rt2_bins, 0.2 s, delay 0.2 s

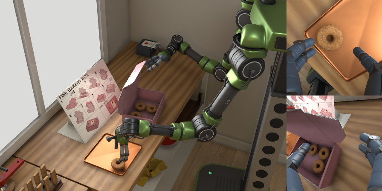R 610 -213 201, 71 49 -52, 36 -87 -33, 99, tips 0 -59 146, 12 58 147, -12 58 147. L 602 386 76, 14 9 -99, 60 -80 1, 77, tips 0 48 146, 12 -46 147, -12 -46 147. Base. Camera 163 1589 1414, 20 -77 -61, -97 -26 0

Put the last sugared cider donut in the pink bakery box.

0 128 128 128 128 128 128 54 128 128 128 128 128 128 128 128 128 128 128 128 128 128 128 98 128 128 128 128 128 128 128 128 128 128 128 128
